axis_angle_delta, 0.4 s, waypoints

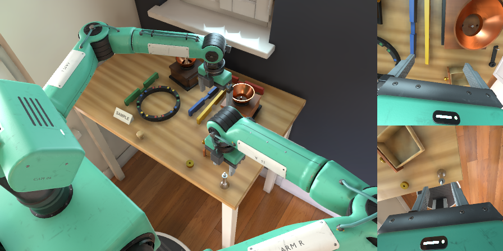R 448 -99 118, -1 0 -100, 0 -100 0, 49. L 653 102 133, 0 -1 -100, 1 -100 1, 110. Base. Camera 90 -375 908, 40 47 -79, 67 -74 -9

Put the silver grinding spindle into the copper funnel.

right position: 0.0 0.0 0.0
left position: -8.4 5.7 -2.5; rotation: 0.85 0.51 -0.12 0.6; gripper: 5.3
base: 0.0 0.0 0.0
